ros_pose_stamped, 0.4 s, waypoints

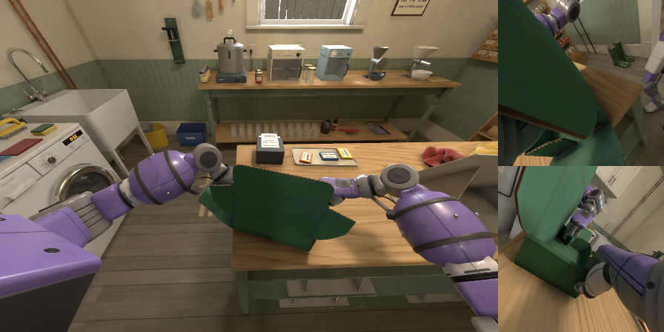R 502 -60 927, 0 31 -95, -3 95 31, 0, tips 15 40 123, 16 59 124, 7 47 64, -10 43 56. L 400 141 914, 0 0 -100, -5 100 0, 0, tips 12 -38 124, 18 -48 124, 6 -45 63, -10 -43 56. Base. Head 20 42. Camera 136 29 1379, 69 26 -67, 35 -94 0
right_pose: {position: {x: 0.5019, y: -0.0598, z: 0.9270}, orientation: {x: -0.017, y: 0.988, z: 0.155, w: 0.003}}
right_gripper: {position: 0.0000}
right_thumb: {thumb_x: 0.0153, thumb_y: 0.0405, thumb_z: 0.1234}
right_index: {index_x: 0.0157, index_y: 0.0590, index_z: 0.1244}
right_middle: {middle_x: 0.0065, middle_y: 0.0466, middle_z: 0.0636}
right_ring: {ring_x: -0.0102, ring_y: 0.0429, ring_z: 0.0560}
left_pose: {position: {x: 0.4002, y: 0.1407, z: 0.9142}, orientation: {x: -0.023, y: 1.000, z: 0.000, w: 0.002}}
left_gripper: {position: 0.0000}
left_thumb: {thumb_x: 0.0123, thumb_y: -0.0377, thumb_z: 0.1238}
left_index: {index_x: 0.0178, index_y: -0.0475, index_z: 0.1242}
left_middle: {middle_x: 0.0064, middle_y: -0.0447, middle_z: 0.0631}
left_ring: {ring_x: -0.0099, ring_y: -0.0429, ring_z: 0.0556}
base: {forward: 0.0000, left: 0.0000, turn_left: 0.000}
head: {pan: 0.356, tilt: 0.738}

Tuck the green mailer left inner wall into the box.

right_pose: {position: {x: 0.5028, y: -0.0589, z: 0.9231}, orientation: {x: -0.017, y: 0.981, z: 0.190, w: -0.018}}
right_thumb: {thumb_x: 0.0191, thumb_y: 0.0672, thumb_z: 0.1106}
right_index: {index_x: 0.0199, index_y: 0.0362, index_z: 0.1127}
right_middle: {middle_x: 0.0066, middle_y: 0.0456, middle_z: 0.0634}
right_ring: {ring_x: -0.0101, ring_y: 0.0422, ring_z: 0.0565}
left_pose: {position: {x: 0.4016, y: 0.1410, z: 0.9062}, orientation: {x: -0.024, y: 1.000, z: -0.001, w: 0.000}}
left_gripper: {position: 0.0005}
left_thumb: {thumb_x: 0.0211, thumb_y: -0.0665, thumb_z: 0.1104}
left_index: {index_x: 0.0222, index_y: -0.0233, index_z: 0.1100}
left_middle: {middle_x: 0.0064, middle_y: -0.0448, middle_z: 0.0631}
left_ring: {ring_x: -0.0099, ring_y: -0.0430, ring_z: 0.0555}
head: {pan: 0.357, tilt: 0.737}
